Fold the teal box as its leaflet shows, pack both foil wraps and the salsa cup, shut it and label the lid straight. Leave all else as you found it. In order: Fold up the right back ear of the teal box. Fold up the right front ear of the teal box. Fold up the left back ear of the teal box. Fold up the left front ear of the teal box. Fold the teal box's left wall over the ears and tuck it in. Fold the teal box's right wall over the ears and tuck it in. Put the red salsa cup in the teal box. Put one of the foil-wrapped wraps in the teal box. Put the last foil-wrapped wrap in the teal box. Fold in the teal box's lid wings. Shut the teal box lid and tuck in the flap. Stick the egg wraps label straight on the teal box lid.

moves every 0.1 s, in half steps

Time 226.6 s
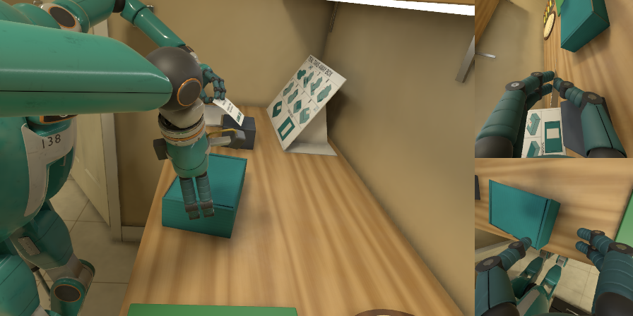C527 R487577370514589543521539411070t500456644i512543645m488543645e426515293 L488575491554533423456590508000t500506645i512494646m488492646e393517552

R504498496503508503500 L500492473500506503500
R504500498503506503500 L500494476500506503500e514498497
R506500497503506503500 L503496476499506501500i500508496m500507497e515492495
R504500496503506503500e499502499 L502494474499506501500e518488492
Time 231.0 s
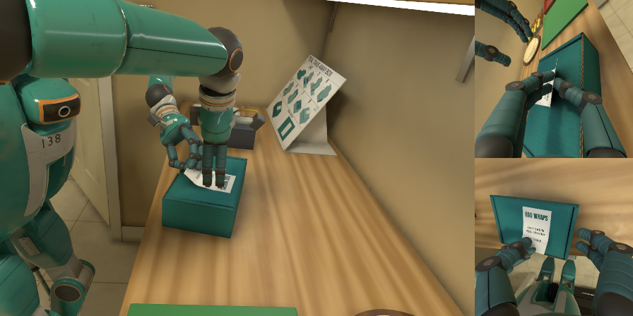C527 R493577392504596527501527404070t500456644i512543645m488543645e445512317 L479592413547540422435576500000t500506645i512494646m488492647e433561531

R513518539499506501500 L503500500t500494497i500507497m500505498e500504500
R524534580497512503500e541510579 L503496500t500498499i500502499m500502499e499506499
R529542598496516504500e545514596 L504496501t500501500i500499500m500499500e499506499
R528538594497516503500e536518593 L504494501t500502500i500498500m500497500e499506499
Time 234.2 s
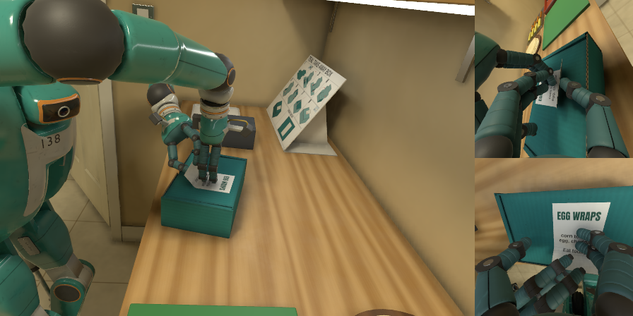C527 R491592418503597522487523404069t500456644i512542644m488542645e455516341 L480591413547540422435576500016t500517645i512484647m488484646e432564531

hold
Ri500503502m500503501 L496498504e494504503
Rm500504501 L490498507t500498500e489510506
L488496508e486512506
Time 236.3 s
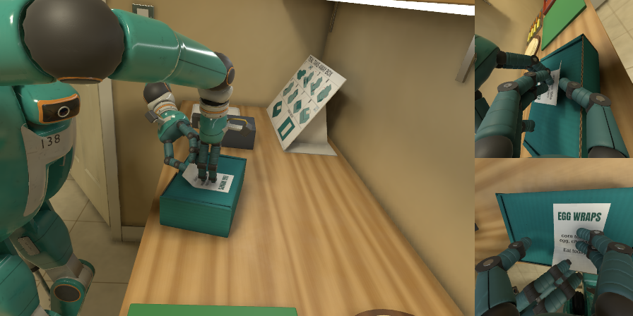C527 R491591419504597523487523404069t500456644i512542645m488543646e456516341 L477591414547541422435576501015t500516645i512484647m488484646e428568532

hold
Ri500507501 L500502500
hold
hold
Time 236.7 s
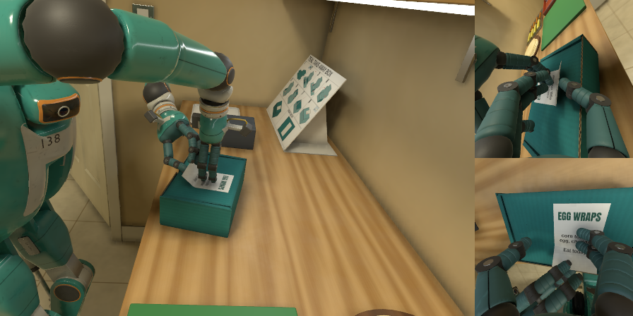C527 R491591419504597523487523404070t500456644i512542645m488543646e455516341 L477591414547541422435576501015t500516645i512484647m488484646e428568532

Rm500506500
hold
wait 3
Ri500507501 L503498500t500509501i500491500m500491500
L506496500t500511501i500490500m500490500
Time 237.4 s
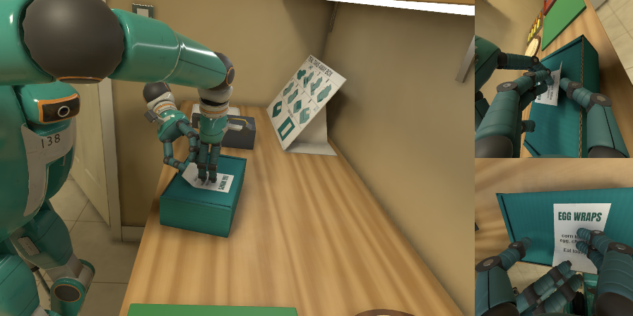C527 R491591419504597523487523404070t500456644i512543645m488543645e455516341 L477590414547541422435576501022t500520645i512481647m488481647e428568532

hold
L506498500t500505500
L507498498
L507496498
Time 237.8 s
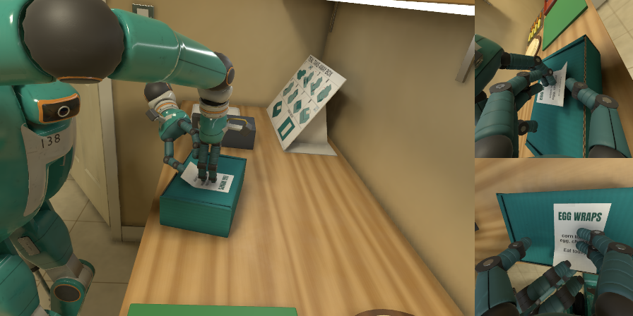C527 R491591419504597523487523404070t500456644i512543645m488543645e455516341 L478590414547541422435576501036t500527646i512474647m488474647e429567532

hold
L506498500
L506498500
hold
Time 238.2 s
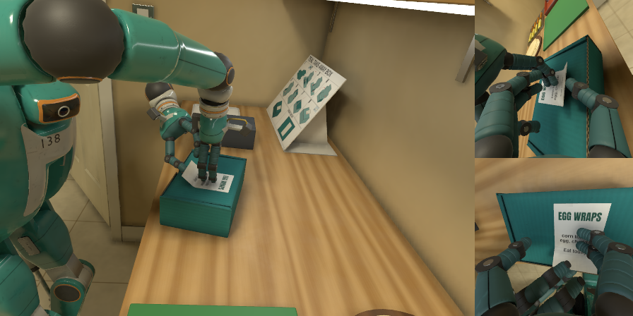C527 R491591419504597523487523404070t500456644i512543645m488543645e455516341 L478589414547541422436576501036t500527646i512474647m488474647e429567532

hold
L500500500
L497500500
L496500502
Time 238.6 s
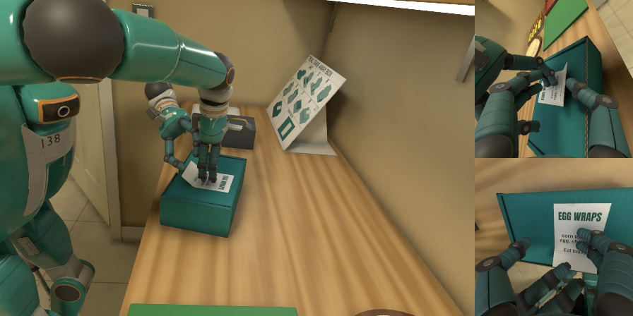C527 R491591419504597523487523404070t500456644i512543645m488543645e455516341 L478589414547541422435576501036t500527646i512474647m488474647e429567532

L496500502
Rm500505500 L497500500
L497500500
hold
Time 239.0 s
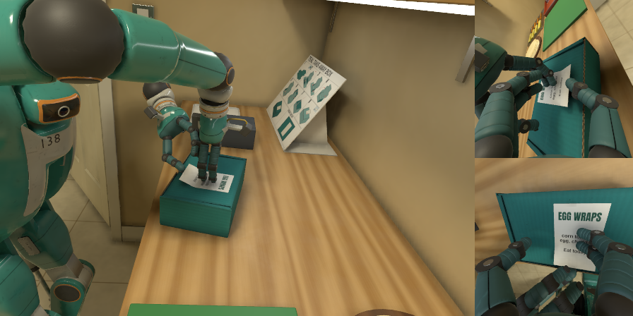C527 R491591419504597523487523404070t500456644i512543645m488543645e455516341 L476588414547541422435576501036t500527646i512474647m488474647e428567532

hold
hold
L497500503
L492498506
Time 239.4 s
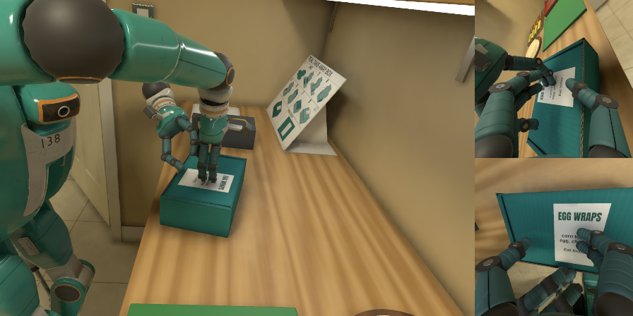C527 R491591419504597523487523404070t500456644i512543645m488543645e455516341 L476588415547541422435576501036t500527646i512474647m488474647e428567533

L489496509
Rm500504501 L490496507
L496498504
Ri500508501
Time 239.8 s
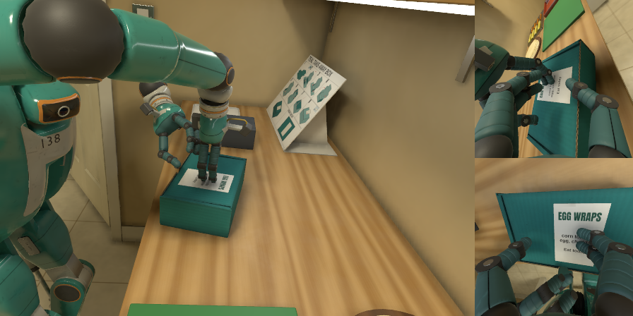C527 R491591419504597523487523404070t500456644i512543645m488543645e455516341 L474587416547541422435576501036t500527646i512474647m488474647e426566534

hold
hold
R501502496 L499496513503510511500
R501488496 L498490528507518522500t500504500i500496500m500496500
R496484499m500502500 L504484537505516521500t500512500i500488500m500488500
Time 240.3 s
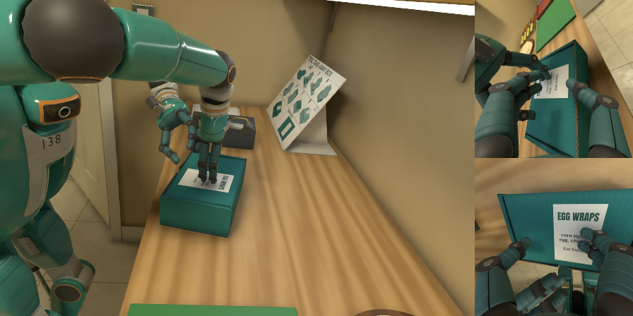C527 R491590418503597523487524404075t500456644i512549646m488547646e455516341 L473586420536547420429570508039t500529646i512472647m488473647e428554537

R487484502i500498499m500498499 L503484535504512517500
R482488505i500494499m500497499 L503486535503510514500
R482490505500502500500i500493499 L507486537505508513500
R479496505m500498500 L509486538505508513500
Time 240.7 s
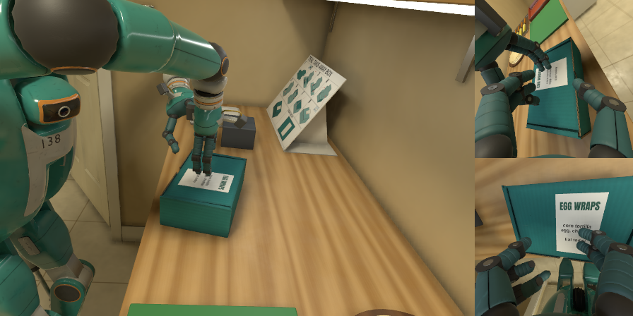C527 R487587419504597524486524404072t500455644i512544645m488544645e454513340 L474582428526552419423562515058t500539646i512463647m488464647e427534541

R475502504 L506484538503508511500
R469504504501500501500 L509484541503508511500m500496500
R469506504 L512482541503508511500m500490501e478522515
R478510507t500501500 L510480539505512513500m500487501e483550512
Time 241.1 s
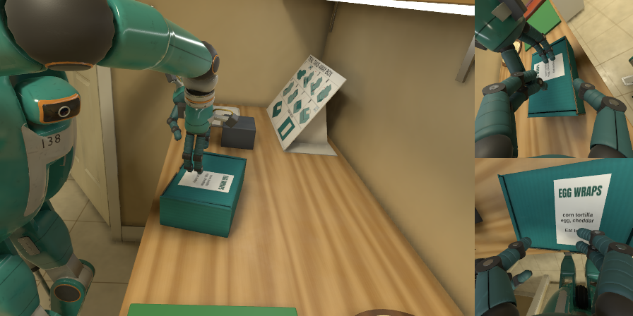C527 R482587420503597525484525404070t500456644i512543645m488543645e454512338 L475578437516556419420556522054t500539646i512468646m488468646e422533544

R482518505e500496506 L512482543503512514500i500496500m500486501e485572508
R487520502t500501501e500498506 L510484542502508513500i500491500m500492500e489572503
R496516502 L504492525502504507500m500500499e493544499
R497522500t500499500 L500502508502502504500i500498500m500503500e500518497
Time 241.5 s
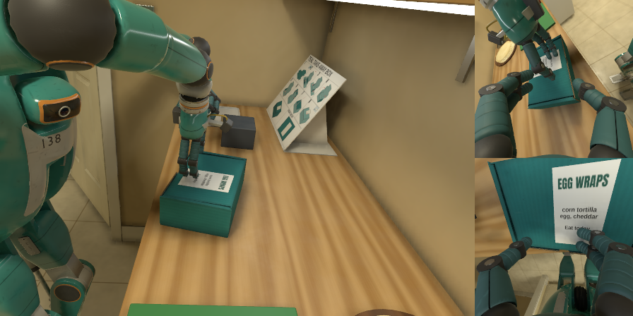C527 R480591420504597524485525404069t500457645i512543645m488543645e454512339 L476575444508558419418550528062t500539646i512461646m488459646e419545545

R500520500 Li500501500m500504500
R501520499
hold
Ri500501501
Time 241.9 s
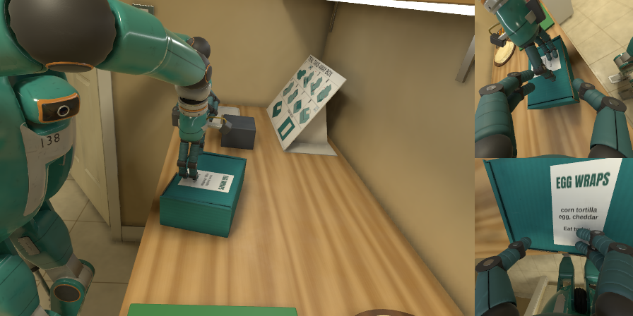C527 R480592420504597523486524404069t500456644i512542644m488542645e454513340 L476576444508558419418550528060t500539646i512462646m488462646e419546545

R501514501m500502501
Ri500502502
hold
Rm500502501
Ri500502502m500502501
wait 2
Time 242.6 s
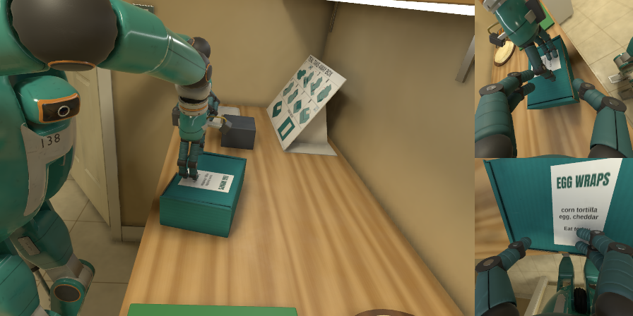C527 R480592420504597523485523404070t500456644i512542645m488542645e454513340 L476576444508558419418549528060t500539646i512462646m488462647e420546545

Rm500503501
Ri500503502 L501498501
hold
hold
R501494499m500503500 L502494507t500502500i500498500m500499500
